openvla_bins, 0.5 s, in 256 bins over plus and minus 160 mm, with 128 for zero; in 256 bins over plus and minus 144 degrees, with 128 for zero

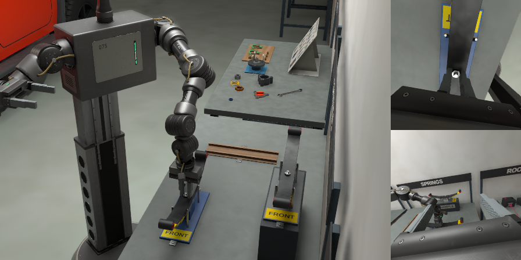R -450 -97 1398, 98 15 -12, -17 42 -89, 110. L -35 237 1769, 0 87 49, -93 -17 32, 19. Camera 1169, 0 -87 -49

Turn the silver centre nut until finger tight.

128 128 128 128 128 128 255 128 128 127 128 128 128 83
